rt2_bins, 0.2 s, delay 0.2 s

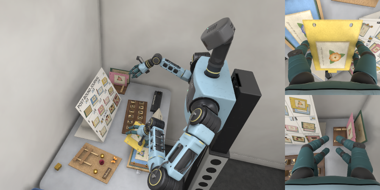R 494 -424 204, 74 8 -67, 4 -100 -7, 15, tips 19 -16 131, 19 16 131, -19 17 131, -19 -16 131. L 341 64 117, 41 -26 -87, 88 -13 45, 111, tips 19 64 131, 19 -64 131, -19 -64 131, -19 64 131. Base. Camera 254 830 1083, 9 -76 -64, -98 -19 9

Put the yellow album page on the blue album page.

0 131 117 118 129 127 128 220 128 128 128 128 128 128 128 128 128 128 128 128 118 139 117 143 153 139 35 128 128 128 128 128 128 128 128 128 128 128 128 128 128 128
